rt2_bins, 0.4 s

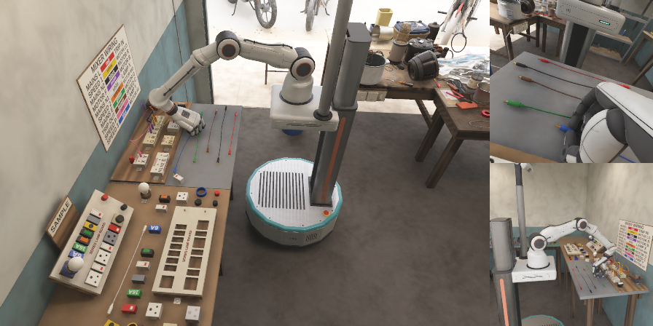R 594 76 -2, 4 -31 -95, -99 13 -9, 0, tips 25 52 154, 27 78 156, 9 61 101, -14 57 90, -30 57 81. Base. Camera 201 1439 1132, 6 -70 -71, -100 -8 0

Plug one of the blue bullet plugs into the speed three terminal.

0 128 128 139 128 128 128 255 128 128 128 128 128 128 128 129 124 128 129 125 128 129 126 128 128 128
